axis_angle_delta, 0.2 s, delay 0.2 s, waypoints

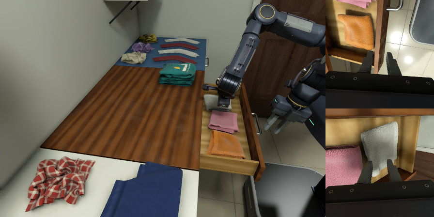R 496 -125 782, 1 -63 -78, 1 -78 63, 32. L 332 125 849, 30 0 -95, -95 -1 -30, 29. Base. Camera 598 720 1349, 18 -77 -61, -98 -21 -3

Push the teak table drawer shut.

right position: -2.6 -3.5 7.8; rotation: 1.00 0.00 -0.02 14.6; gripper: 5.0
left position: 0.0 -0.1 0.0; rotation: 0.12 -0.47 0.87 0.5
base: 0.0 0.0 0.0
